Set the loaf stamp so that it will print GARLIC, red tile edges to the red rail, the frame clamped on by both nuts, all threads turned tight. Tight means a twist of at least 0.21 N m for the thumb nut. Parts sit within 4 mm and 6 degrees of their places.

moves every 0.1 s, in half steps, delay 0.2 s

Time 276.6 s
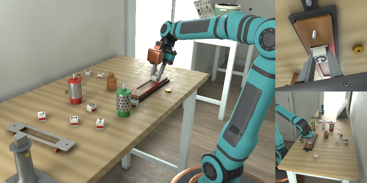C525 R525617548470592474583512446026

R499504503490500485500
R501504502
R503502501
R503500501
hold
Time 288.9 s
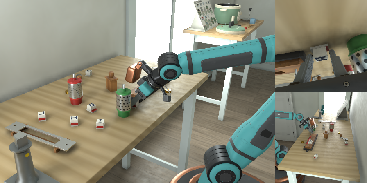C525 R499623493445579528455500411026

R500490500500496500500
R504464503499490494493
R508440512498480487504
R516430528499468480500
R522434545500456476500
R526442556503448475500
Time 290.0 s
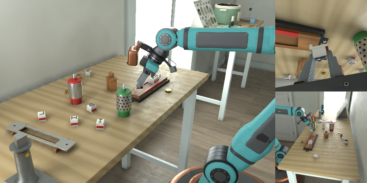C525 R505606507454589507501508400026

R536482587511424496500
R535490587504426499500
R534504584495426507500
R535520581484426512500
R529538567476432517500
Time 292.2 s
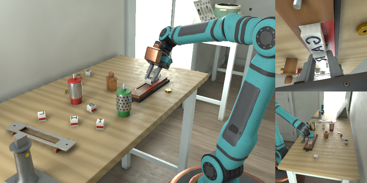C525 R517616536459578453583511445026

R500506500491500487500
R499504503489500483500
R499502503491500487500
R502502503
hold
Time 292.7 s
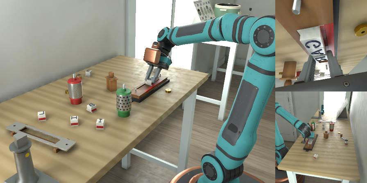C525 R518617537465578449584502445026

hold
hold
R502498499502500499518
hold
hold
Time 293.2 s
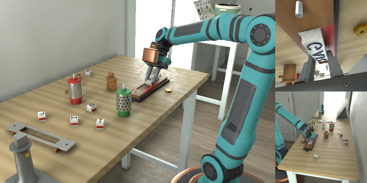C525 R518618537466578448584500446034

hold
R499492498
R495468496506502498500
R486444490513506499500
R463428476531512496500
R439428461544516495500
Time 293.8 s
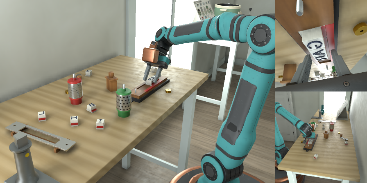C525 R517616537467580449584500445044

R419438449550520495500
R413446444546522496500
R410454443542522499500
R405458438537522501500
R398460431531522503500
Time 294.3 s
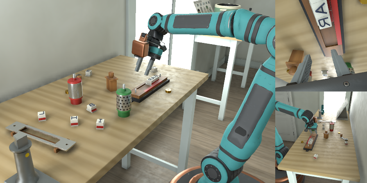C525 R505604530467591476578512438044

R392462422522524504500
R386462418515524505500
R381466413507524507500
R378470408499524507500
R377476404492522506500
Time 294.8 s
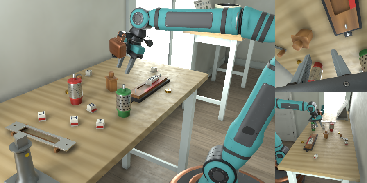C525 R482595514465594503565527429044

R376480402485522506500
R374486401479520504500
R376492402476520503500
R377502400475518502500
R377510402476518502500
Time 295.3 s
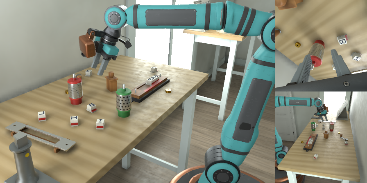C525 R456591495462593502552523418044

R378524403476516502500
R379536407477516501500
R389558414478514500500
R400578425480514500500
R424590445484512502500
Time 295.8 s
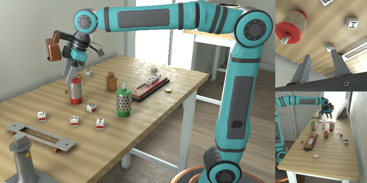C525 R430594475461592492541509409044

R446592463488510502500
R468580479
R479562488496504500500
R489540494
hold
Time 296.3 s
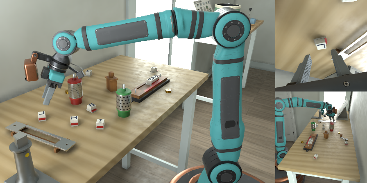C525 R416612465460591486534501406044

hold
hold
hold
hold
R496512501
R488526498
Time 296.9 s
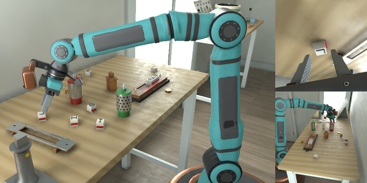C525 R415616465460591486533500406044

R484536497
R485534495
R491526495499500502500
R495516496
R499508497
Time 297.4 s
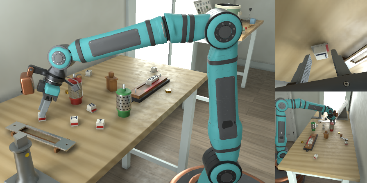C525 R412622464460591486533500406044

R500500500500500500476
hold
hold
hold
R502492501
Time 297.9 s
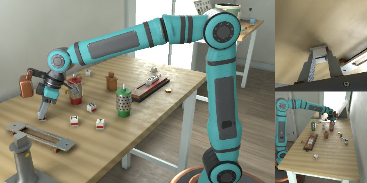C525 R412624464460591486533500406026

R504466501502498501493
R507436505504496501504
R521400512508494501500
R540380525511490500500
R565380544515488499500
R586392560517486500500
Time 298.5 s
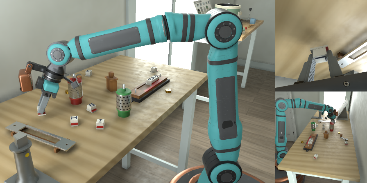C525 R413616464460591487535502406026

R606418574522484500500
R617440582522484501500
R625460587524482500500
R628474589523482498500
R631486591523480499500
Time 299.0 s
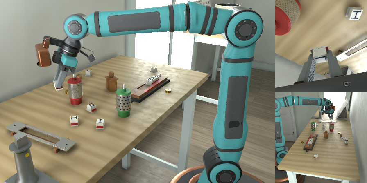C525 R432594478461592495546515412026

R631496590523480497500
R633502590521480497500
R631508588518480495500
R630514587514478495500
R630520586509478495500
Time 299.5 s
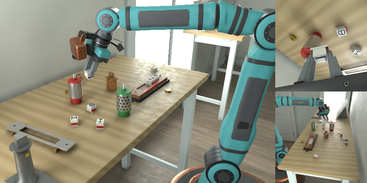C525 R459592497461592504558527423026

R629524585502476494500
R628528582497476494500
R624532576491478494500
R620536574486478494500
R614540568479478495500
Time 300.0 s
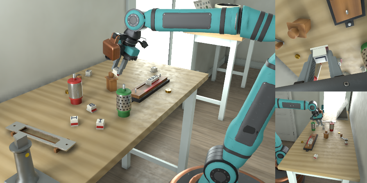C525 R485597514464593500571528435026

R609546565473478496500
R598550555470480498500
R583556547472484499500
R559558534477488499500
R535556519
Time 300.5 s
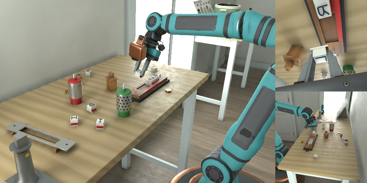C525 R508606528467592479581516443026

R516542506493496500500
R504524499
R502510499
hold
hold
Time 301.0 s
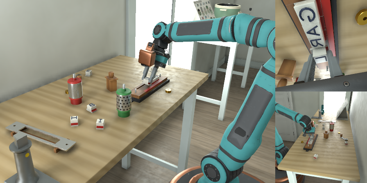C525 R514615531468590470583512446026

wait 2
R503500501502500499500
R504504502503500498500
R505506504
R504508502
R504506499
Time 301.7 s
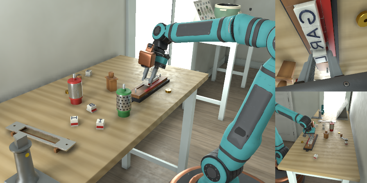C525 R514616531469590471583511446026

R505504497
R505502497497500495500
R503504498493500490500
R501504502490500485500
R499504503490500485500
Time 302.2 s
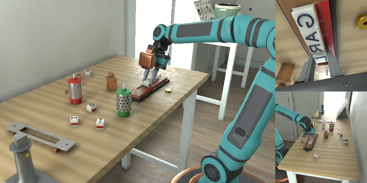C525 R515618531471591470584509446026

R501502504492500488500
R501502502
hold
R503500501
hold
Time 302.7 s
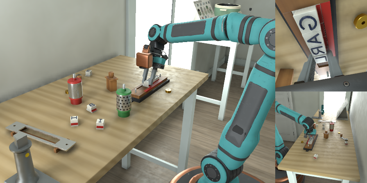C525 R514619532478591465584500445026

hold
hold
R503498501501500502518
hold
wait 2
R501492497502502499500
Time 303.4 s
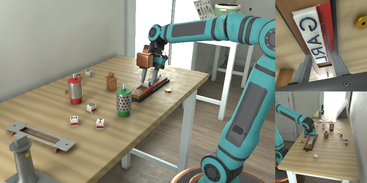C525 R515619532477591465584501445044

R499468496504504499500
R495440489512508500500
R481414467526516500500
R469404444536524500500
R458406424538530502500
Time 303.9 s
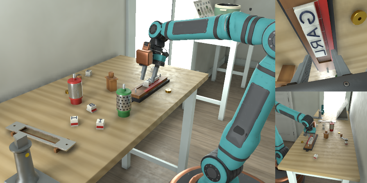C525 R514611531476593472581503442044

R454416417535532506500
R452426410526532510500
R449432405518534511500
R448436396508534511500
R443440388500536511500
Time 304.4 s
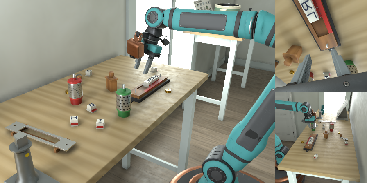C525 R504594514471596500566520428044

R439442376491538511500
R437448371483538510500
R434458366478538507500
R433468363473538503500
R433484360471538499500
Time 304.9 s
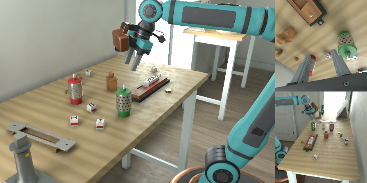C525 R492583489466594504543520412044

R432506361471536497500
R436532367475536493500
R441564381479534492500
R449592402486534489500
R460616428492532488500
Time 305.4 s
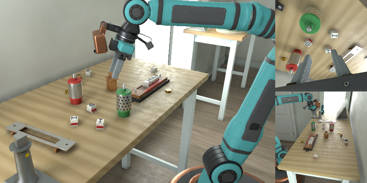C525 R478585462468595497518503402044

R472624452496528487500
R482618474499524490500
R491598488500518492500
R494578496
R496554500502506498500
